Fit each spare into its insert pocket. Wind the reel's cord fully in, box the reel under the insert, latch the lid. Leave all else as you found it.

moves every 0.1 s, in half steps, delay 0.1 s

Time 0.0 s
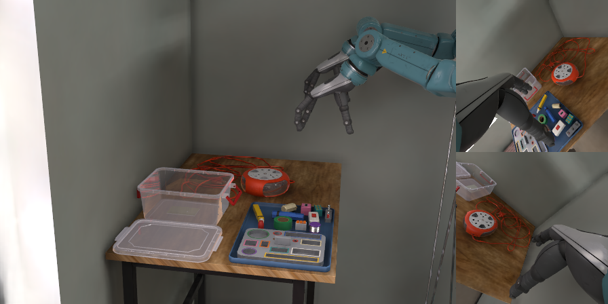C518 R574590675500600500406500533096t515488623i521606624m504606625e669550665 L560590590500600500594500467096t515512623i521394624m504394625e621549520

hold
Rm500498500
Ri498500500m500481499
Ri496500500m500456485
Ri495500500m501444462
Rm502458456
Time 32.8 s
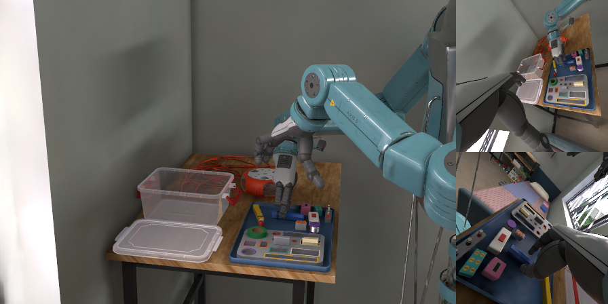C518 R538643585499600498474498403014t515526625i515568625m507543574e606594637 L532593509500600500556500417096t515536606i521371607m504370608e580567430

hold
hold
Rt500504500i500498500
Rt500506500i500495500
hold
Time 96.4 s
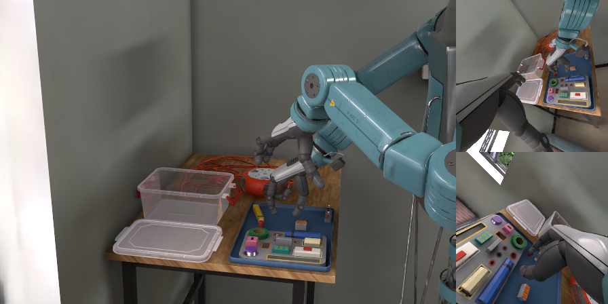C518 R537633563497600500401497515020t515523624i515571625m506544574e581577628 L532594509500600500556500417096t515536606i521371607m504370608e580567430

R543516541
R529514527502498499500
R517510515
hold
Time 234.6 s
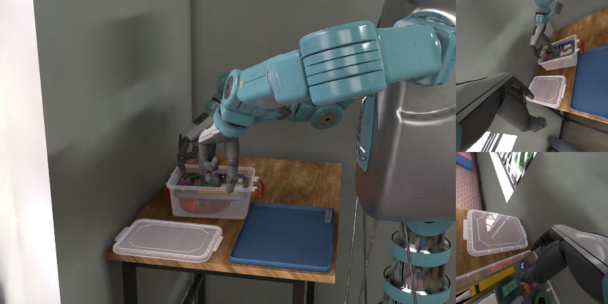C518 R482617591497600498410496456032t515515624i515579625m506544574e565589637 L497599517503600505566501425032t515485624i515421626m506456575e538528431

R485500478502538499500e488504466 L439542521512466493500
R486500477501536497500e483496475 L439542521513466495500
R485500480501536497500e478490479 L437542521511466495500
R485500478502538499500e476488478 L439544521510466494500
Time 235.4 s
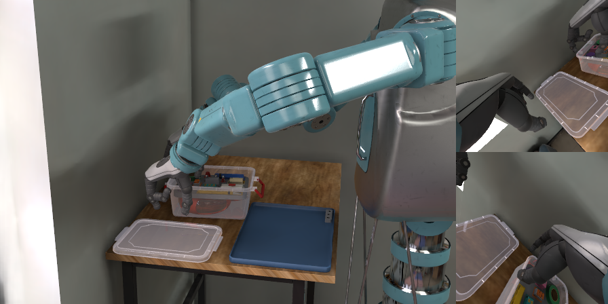C518 R475618582499600499400499509032t515515624i515579625m506544574e557588624 L472617527508597524594501465032t515485624i515421626m506456575e524540446

R494558492502516499500 L456568514508476494500
R499568498500506500500 L473572509506484498500e490546534
R500566500 L489566505e495540526
R502554499 L497552499e501532517
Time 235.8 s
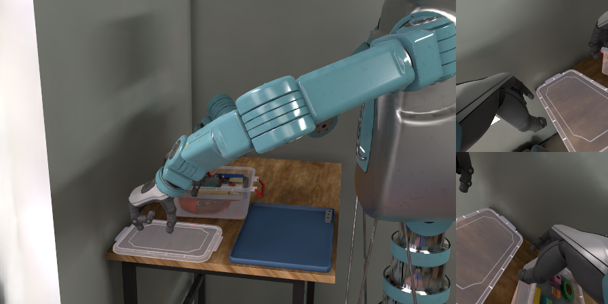C518 R474630580500600500402500520032t515515624i515579625m506544574e558590617 L464630530507595530598499480032t515485624i515421626m506456575e520550455

R500538500 L499536498
R500520500 L500520500
R502510499
L500502500
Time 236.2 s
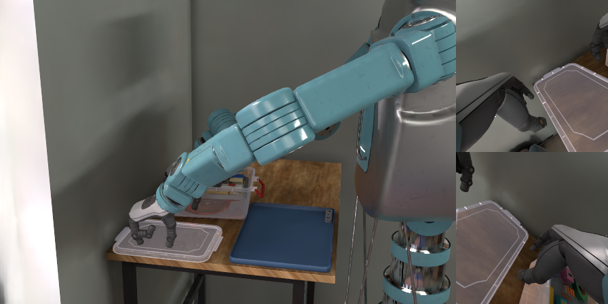C518 R474637580500600500402500520032t515515624i515579625m506544574e559591616 L464637530507595530598500480032t515485624i515421626m506456575e520555458

R500500500
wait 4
R501516502 L500516500
R499530503 L500530500
R501534502 L499532503
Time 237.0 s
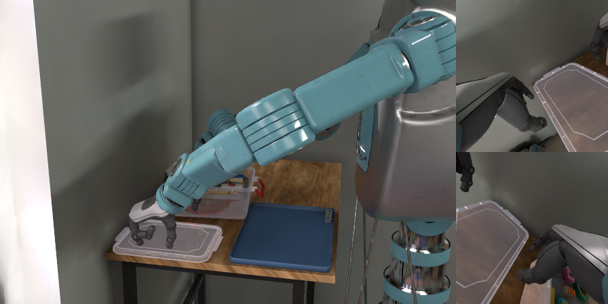C518 R474638580500600500402500520032t515515624i515579625m506544574e560591616 L464638530506595530598500480032t515485624i515421626m506456575e520556458

R500528500 L499526503
R500522500 L500522500
R500518500 L503520501
R500512494 L500512506
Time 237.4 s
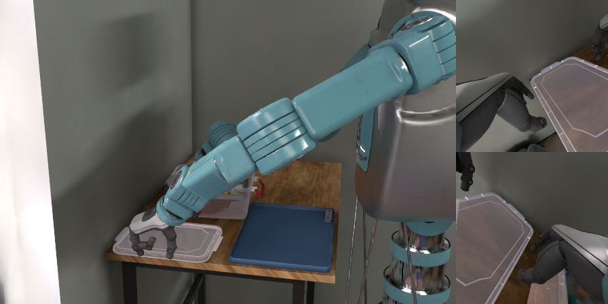C518 R474644581500600500402500520032t515515624i515579625m506544574e560592615 L464644530507595530598500480032t515485624i515421626m506456575e521560461

R498504490 L502504510
R497500488 L502500510
R498500490 L502500510
R499498492 L501500508
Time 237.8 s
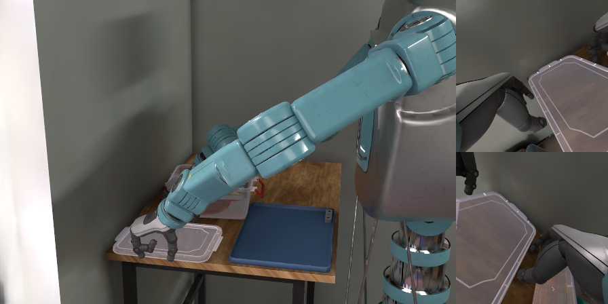C518 R474646579500600500402500520032t515515624i515579625m506544574e560592613 L464646532506595530598500480032t515485624i515421626m506456575e521562462

R498498494 L501500508
L500500506501500502500
hold
R500500496 L502500504500500500500t502501500
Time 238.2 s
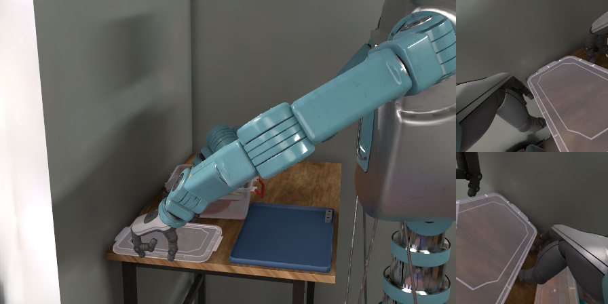C518 R473646578500600500402500520032t514515624i515579625m506544574e560591612 L464646533506595530598500480032t514485624i515421625m506456575e521562462

Ri501500500
R500500496500500500500t502499500
Rt503499501
Li501499500
R500492496 L502492504t503501501
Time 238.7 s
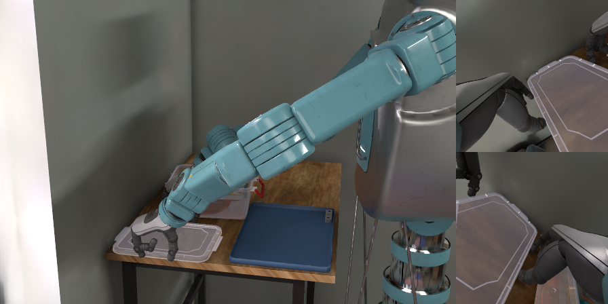C518 R473646578500600500402500520032t514514624i515579625m506544574e560591612 L464646533506595530598500481032t514486624i515421625m506456575e521562462

R500478496t503499500 L502478504
R498460496t503499500 L502460506e493472488
R498442496t504499500 L502442506e491462484
R500430496i501500501 L500430504t504500500e492456482
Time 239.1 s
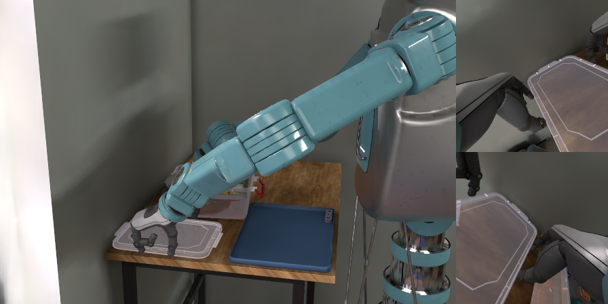C518 R473642578500600501402500520032t514514625i515579625m506544574e559591613 L464642532506595530598500481032t514486625i515421625m506456575e520559461

R500424496t504500500 L502426504e494454481
R502424499 L504424509
R502426506e483486518 L506426515
R511444526500498500500t504500500e496492532 L516442534502498499500
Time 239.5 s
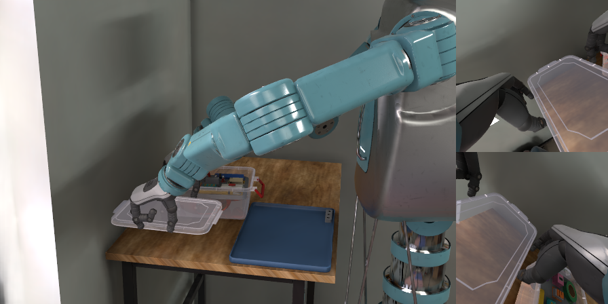C518 R474627578500600501402500520032t515514625i515579626m506544574e557589615 L464627533505595530598500481032t514486625i515421625m506456575e519550456

R521468552500496500500e514504550 L530468561t504501500
R530490572499494498500i501500499 L538488582500496500500
R533498580497494499500 L541498589500496500500t505501500
R533500580498494501500 L540498587502496499500e481518558
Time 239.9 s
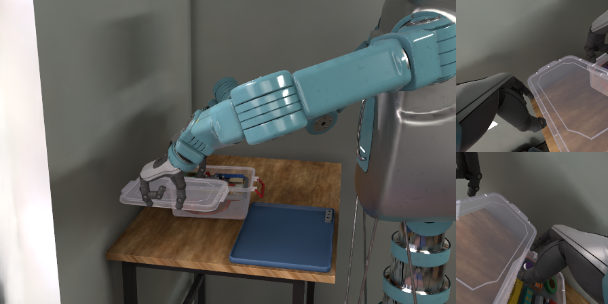C518 R478619589500600501402500518032t515514624i515579626m506544574e560590625 L469620542505595530598500483032t514486624i515421625m506456575e517549460

R532500578 L542498586502496499500e481516564
R533498580499496498500 L543498588500496500500e482518568
R533500580499494498500 L543498588502494499500t505500500e487522573
R532500578500494500500 L542498586e490520575
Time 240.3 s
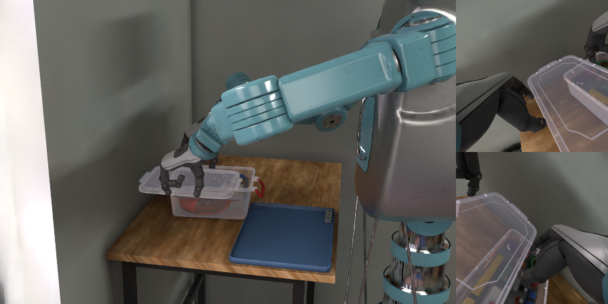C518 R484619606500600501401500515032t515514624i515579625m506544574e569591639 L478619559504595530599500486033t515486624i515421625m506456575e514553472

R532498578500494500500i501500500 L542498586502496499500e493518578
R529500570 L539500579501496502500e496516575
R525500561497496499500 L533498571501496502500i501500500
R519504542 L523504551502496499500
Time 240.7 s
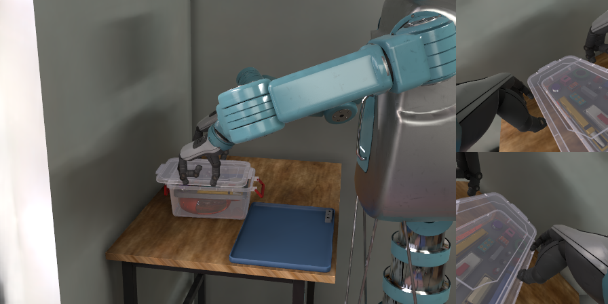C518 R491619622500600501401500511032t515514624i516579625m506544574e579589651 L486619576503595530599500489033t515486624i515421625m506456575e512556487

R511512521 L515510531502498499500t505500500
R504512505i500500501 L506512515
hold
hold
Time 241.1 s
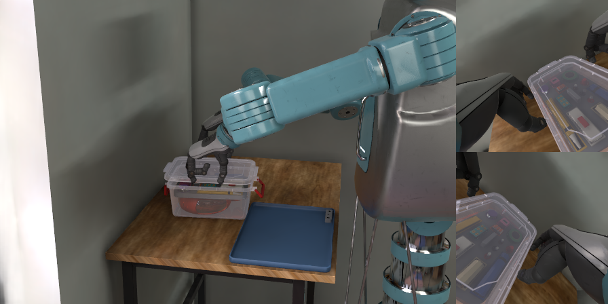C518 R494621629500600500400500510032t515514624i516580625m506544574e583588655 L489621582503595530600500491033t515486624i515421625m506456575e513559494

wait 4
Ri501500499
Lt506500500
Li500499500
hold
R502502495t505500499 L502500504
R502508495 L503506503
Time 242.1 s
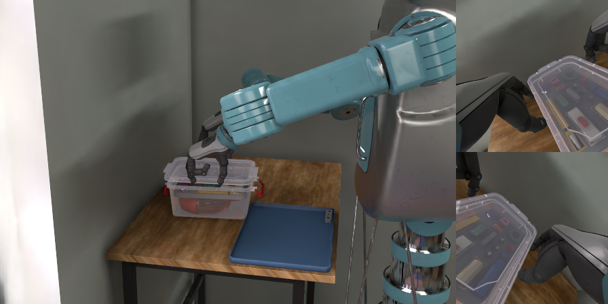C518 R494621629500600500400500510032t515514624i515580625m506544574e583588655 L489621583503595530600500491033t515486624i515421625m506456575e513559494

R504514494 L505512502
R503516492500498500500t505499500 L503514503
R501514493i500499501 L502512504t505499501
R502512495t505499501 L502510506
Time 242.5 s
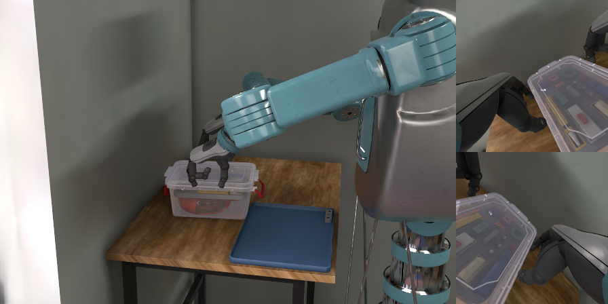C518 R494624629500600501400500509032t515514623i515580625m506544574e584588655 L490624582503595530600500491033t515486624i515421625m506456575e514560494

R502512495 L502510506
Rt505500501 Li500501500
L502508504t506499500
hold
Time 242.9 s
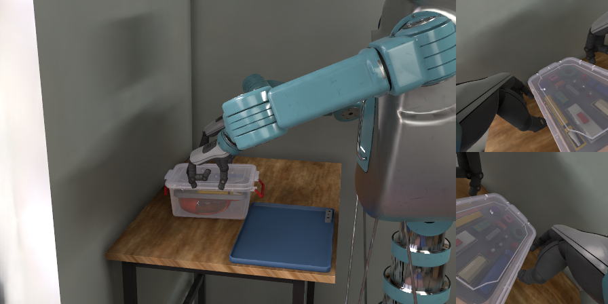C518 R494625629500600501400500509033t515514624i515579626m506544574e585589655 L490625582503595530600500491033t515486625i515420625m506456575e514561494

hold
L502504506
hold
Rt505501500i500500499
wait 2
R502504495 L503504503
R503504492 L505504502i500500501
R505504491 L507504501
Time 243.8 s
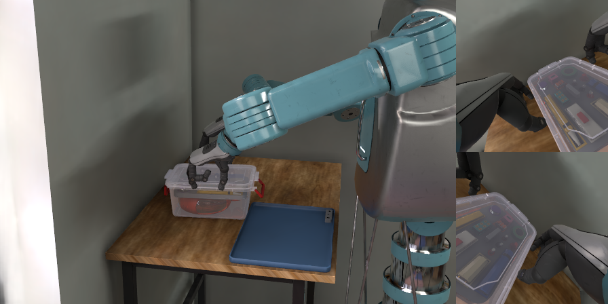C518 R494625629500600501400500509032t515514624i515579625m506544574e585589655 L490625582503595530600500491032t515486625i515421625m506456575e514561494

R505504491 L506504500
R503504492t506500501i501500501 Lt506501500
L502502504
R500504496t506499501
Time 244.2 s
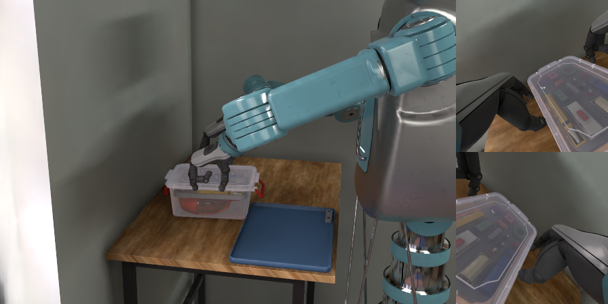C518 R495625628500600501400500509032t515515624i515580625m506544574e585589655 L490626582502595530600500491031t515485625i515420626m506456575e514562493

Rt506499500 L500502506t505501500i500501499
R500504496i501499500
Lt505501500
Li501500500
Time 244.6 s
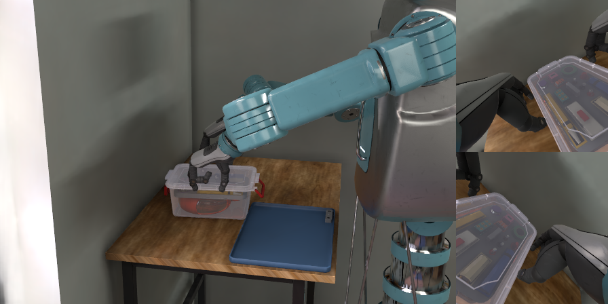C518 R495625628500600501400500509032t515514625i515579626m506544574e585589655 L490626582502595530600500491032t515486624i515421625m506456575e514562494

Li501500500
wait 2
R509502501497510499500i500499500 L495498513500510500500
R520502507497520499500 L489498520500520500500e494484507
R525502509500526500500 L485498526502524499500e493480509
R525504509500526500500t506499500 L484498528502526499500
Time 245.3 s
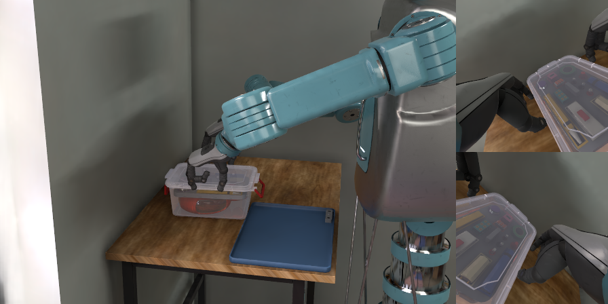C518 R496625629500600500401500516032t515515625i515579626m506544574e587590654 L489626583505595529599500484032t515486624i515421625m506456575e514561494

R523504508500528500500 L484498528502528499500i501499500
R525504507499528498500 L484498530502528499500
R524502505497526499500t506498500 L485498532502526499500
R523502503498526501500t506497500i500501500 L485498532500526500500
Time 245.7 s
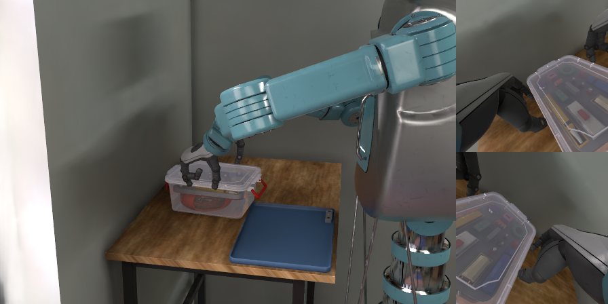C518 R501625632500600501406500534031t515516624i515579626m506544574e590592653 L485626588511595528594500466033t516486624i515421625m506456575e513557497

R523502503500528500500 L488498533500528500500
R521502504500528500500t506497500 L488498533502528499500
R520502502500528500500 L488498535502526499500
R520504501500526500500t506497500 L487498536503526501500e502482542
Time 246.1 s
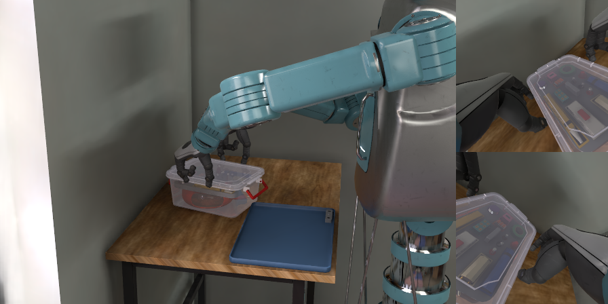C518 R506625634500600501414499551032t515515624i515579626m506544574e592594650 L482626593516595525586499449033t516486624i515421625m506456575e512554502

R520504501500526500500 L487498538503528501500t503499501i500498501e504486546
R518502501500526500500e499510487 L489496537502526499500e510500546
R514502498500522500500 L492496534502520499500e513514538
R510502498498518501500 L496498528502516499500t503499500
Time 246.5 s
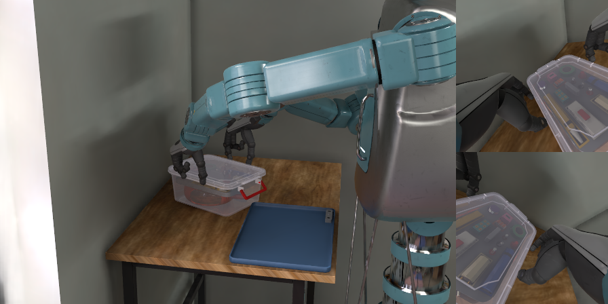C518 R510625635500600501425499566032t515514624i515580626m506544574e593596648 L479626599520595522575499434033t516486625i515421626m506456575e513552510

Rt506497501i500499500 L501500517i501499500
R503502497t506494501i500503500 Lt503502500i501496500
R503502503t506487500i500510499 L499500503t504509500i502489500
R508502508t507480499i500517499 L493498499t504516499i502482499
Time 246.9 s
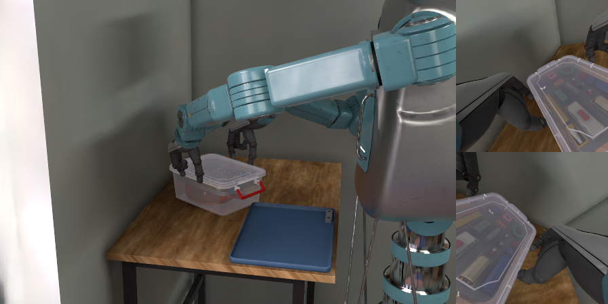C518 R511625635499600500430499571033t515514624i515580626m506544574e594597646 L478626602522595521570499429033t515486625i515421626m506456575e515555514

R512500513t506475498i500517500 L489498494t504522498i502477498e502512495
R514498514t504479497i500509500 L487496488t502520497i500486498e503514490
R514492514t499489498 L484492483t498509499i499498500
R512486514t495504501 L486486486501502502500t496499501i498505501
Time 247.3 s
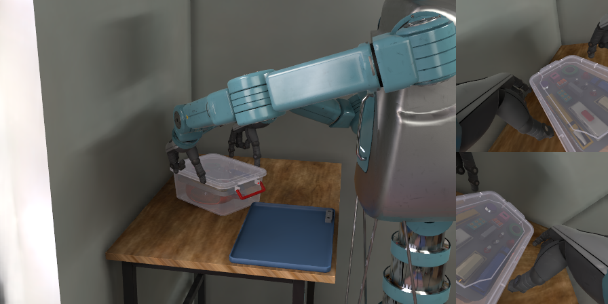C518 R513625637499600500430500572066t522490623i515599625m506544574e596596648 L476625601522595521570500429065t519506623i517398624m506456575e516557513

R500480515498490505500t494509502 L501482487505510507500t497495501
R484478513496480510500 L517478489511520511500t498495501
R475474513493474514500t498505501 L527476487516526513500
R473472513492470516500 L531474485517530515500
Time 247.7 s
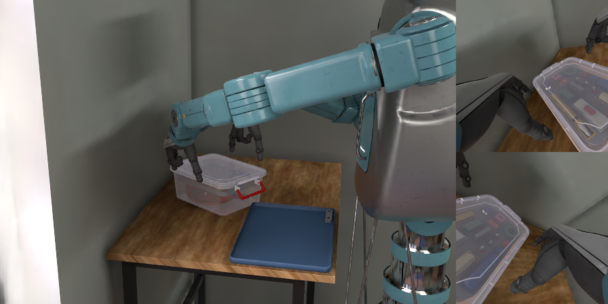C518 R513621640496600498425498567062t516494624i515598625m506544574e599594652 L476622598520595523565505424061t516505624i515402625m506456575e514556507

R472470516491470519500 L531474485517532515500
R470470517491470519500 L531472485519532514500
R470470517490470517500 L531472485518530512500
R470470517490470517500 L529474486516530513500
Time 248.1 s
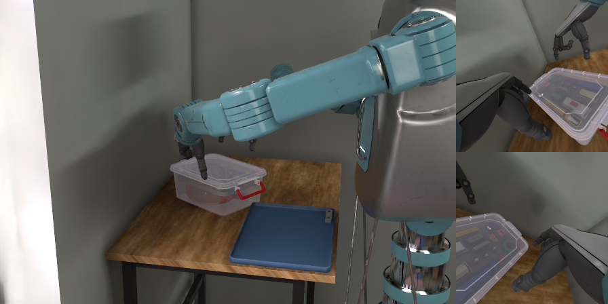C518 R507615643485598490413491549059t515496625i515598625m506544574e603589659 L482616596515594532545522413060t515504624i515402625m506456575e513559496

R473472518491470519500 L529474486517530515500
R473474518491470519500 L531474485517530515500
R470476517491470519500 L531476485517532515500
R467476516491470519500 L529478486517532515500
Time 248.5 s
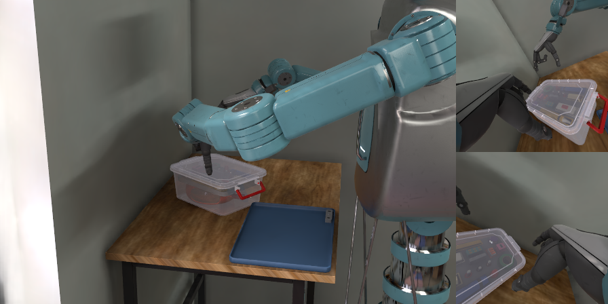C518 R500609646476595479406482530059t515496625i515598625m506544574e605583666 L488610593513591540522536410060t515504624i515402625m506456575e515564488

R470480517490470517500 L529480486519530514500
R470482517490470517500 L529482486519530516500
R470484517490470517500 L529484486518532517500e511520491
R471486518491470519500 L529486486517532515500e509514496
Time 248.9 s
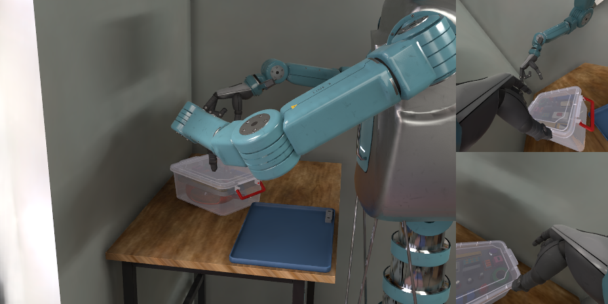C518 R494604649470589467405471510059t515496625i515598625m506544574e603576671 L494605590513586549498550413060t515504624i515402625m506456575e519571484

R469488519491470519500 L527488487517530515500
R467490516491470519500 L529490486517530515500
R467490514492470518500 L529490486517530515500
R467490516492470518500 L528492489517530515500
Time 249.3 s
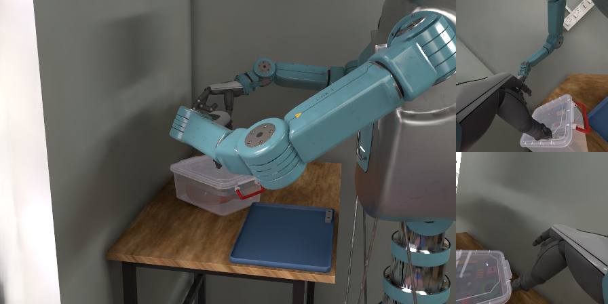C518 R487601653467582454409459492059t515496625i515598625m506544574e595577670 L501602587516581556473558423060t515504624i515402625m506456575e521574483

R469492515492468516500 L528492489517532515500
R469492515490470517500 L529492486517532515500
R467492516492472516500 L527492487517530515500
R471494514493474516500 L527492487516530513500
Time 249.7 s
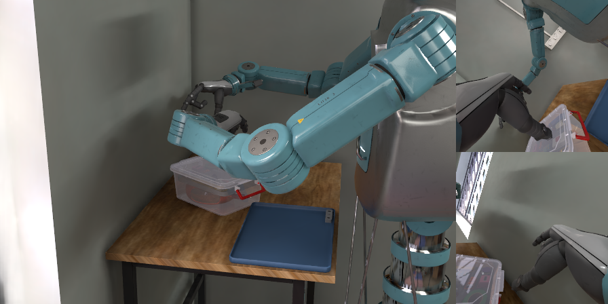C518 R480599655468575441419447476059t515496625i515598625m506544574e579577664 L507600584520576562450563440060t515504624i515402625m506456575e523576485

R479496511496480512500 L527492487514530514500
R488498507497486508500 L526494489514528514500
R495498504 L520494492511520511500
L513496495507514506500
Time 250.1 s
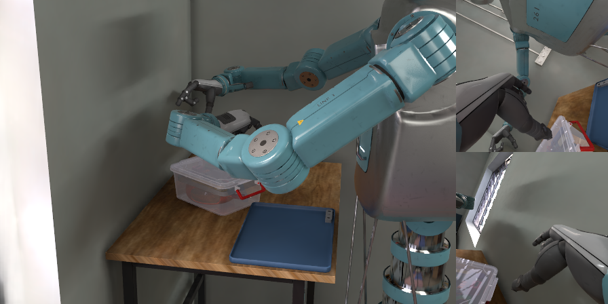C518 R476598657471569434429438467059t515496625i515598625m506544574e560565659 L512598582526570566433563460060t515504624i515402625m506456575e523577487

L506498498503508503500
hold
hold
hold
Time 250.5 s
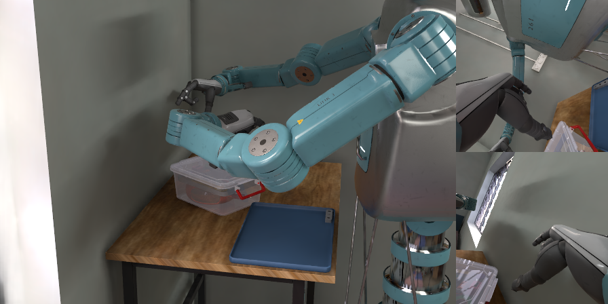C518 R476597657471569433429438466059t515496625i515598625m506544574e558564659 L514598581529569567429562467060t515504624i515402625m506456575e523577488

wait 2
R500502500
hold
R498502501
hold
R500500500
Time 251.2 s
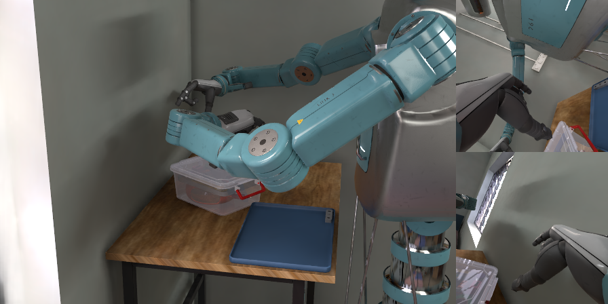C518 R476598658471569433429438466059t515496625i515598625m506544574e558563659 L514598581529569567429562466060t515504624i515402625m506456575e523577488

hold
L502502499
R500512500e500516500 L500512500e509528507
R498530501e501546497 L500528500e521564519
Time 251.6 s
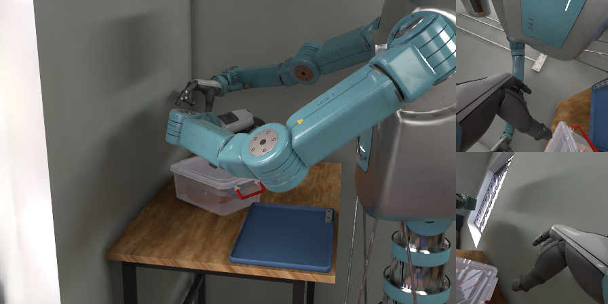C518 R476598658471569433429438466059t515496625i515598625m506544574e558563659 L514598581529569567429562466060t515504624i515402625m506456575e523577488

R498548501e500568496 L498544501e526586526
R498554501e498570496 L498552501e526586526
R500552500e500566496 L500550500e520574522
R500544500e500566496 L500544500e514566518
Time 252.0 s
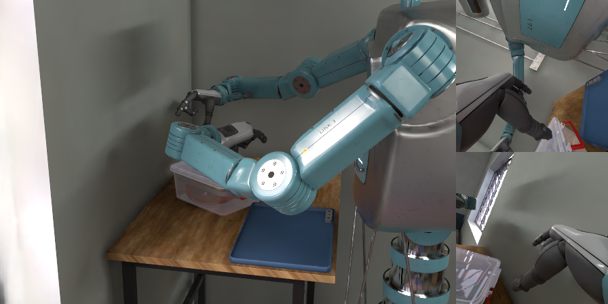C518 R475607658471569433429438466059t515496625i515598625m506544574e558575658 L514606581529569567429562466060t515504624i515402625m506456575e528592493

R500538500e502570495 L500540500e511562515
R500530500e504572494 L500532500e508560514
R502516499e504558494 L500518500e505548513
Re500528496 Le504524509
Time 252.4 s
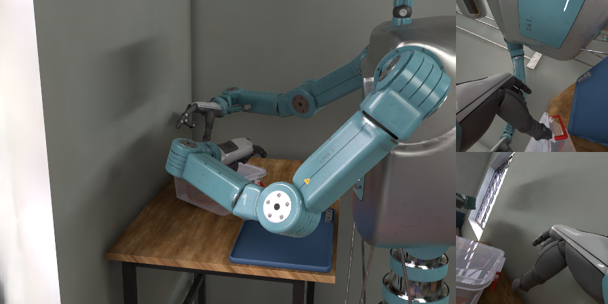C518 R475615658471569434429438466059t515496625i515598625m506544574e558589657 L514615581529569567429562466060t515504624i515402625m506456575e531606496

hold
L502500499
hold
hold
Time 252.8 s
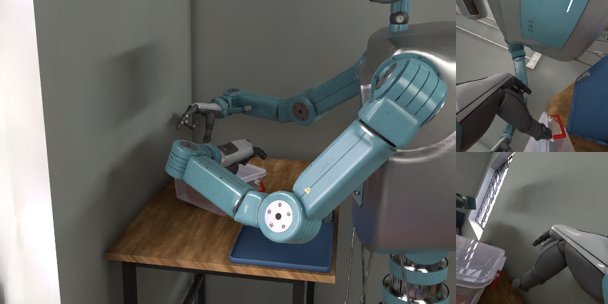C518 R476615658471569434429438466059t515496625i515598625m506544574e559593656 L514615581529569567429562466060t515504624i515402625m506456575e531609497

R500500500 L500500500
hold
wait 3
R504520488 L498520512e496498502
R507538475500498500500 L495540524500498500500e492494508
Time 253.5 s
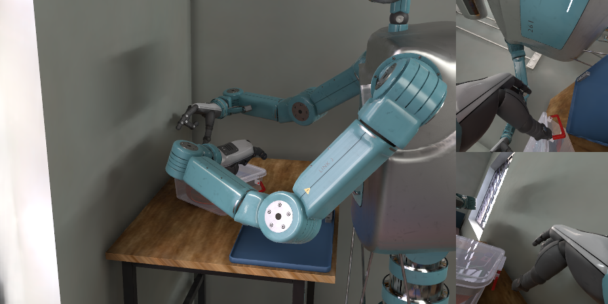C518 R476615658471569433429438466059t515496625i515598625m506544574e559593656 L514615581529569567429562466060t515504624i515402625m506456575e531609497

R510550468 L492550529e494494518
R510546466 L493546531500498500500e497494525
R510536468 L493536531
R510524468 L491522532
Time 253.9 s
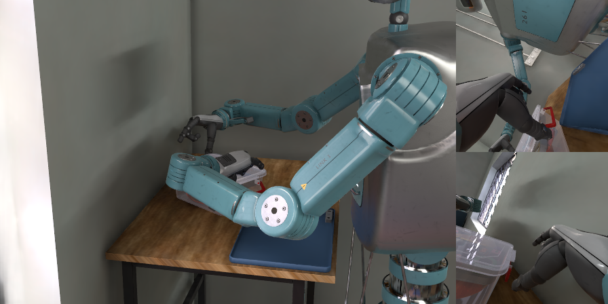C518 R477624652472569433430438466059t515496625i515598625m506544574e561599652 L513624587528569567430562466060t515504624i515402625m506456575e530608500

R505514470 L497512529
R496508469 L505506528
R487504473500498500500 L514504524
R480504478 L519502520
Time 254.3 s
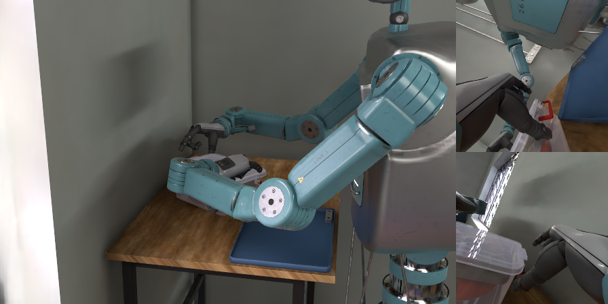C518 R478628645472569433430438466059t515496625i515598625m506544574e564604648 L513628593528569567430562466060t515504624i515402625m506456575e529606506

R479502491503502507500 L521502509496500491500
R480498504506504519500 L517500495494502481500
R485490511510504529500 L515490489490504471500
R487482512511504532500 L511482489489504468500
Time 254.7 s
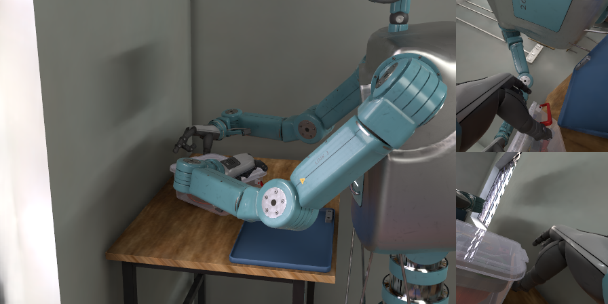C518 R474628643467568435433434465060t516496624i515598625m506544574e561603647 L517628595533568565434566464060t515504624i515402625m506456575e531607508

R493478509510504530500 L508476492490504471500
R495474504508502525500 L505474496493502477500e490492497
R496472500 L504470500497500486500e487492488
R497470497502500504500 L504470500
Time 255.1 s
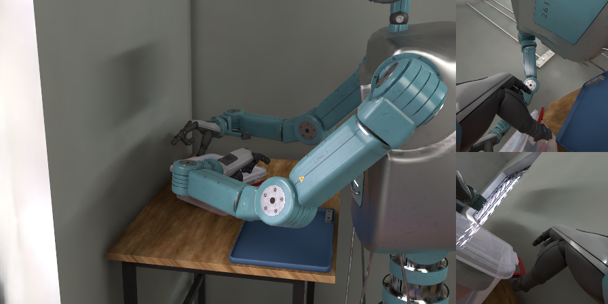C518 R471623645452565441447425461060t515496624i515598625m506544574e562604646 L519623593548565559447575461060t515504624i515402625m506456575e530606508

R500472494 L500474504
R503480492 L497480508
R504490494 L497488508
R501496497 L501496502
